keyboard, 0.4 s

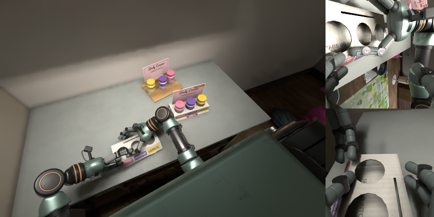R -173 629 242, -78 47 -41, -46 2 89, 76, tips 0 -47 146, 12 46 147, -12 46 147. L -157 570 173, 72 51 48, 53 -84 10, 101, tips 0 59 145, 12 -60 146, -12 -58 147. Base. Camera 1464, 0 81 59, 100 0 0

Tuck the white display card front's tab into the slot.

L> d17 f10 s15 k4 q6 l4 x1 index 0 2 0
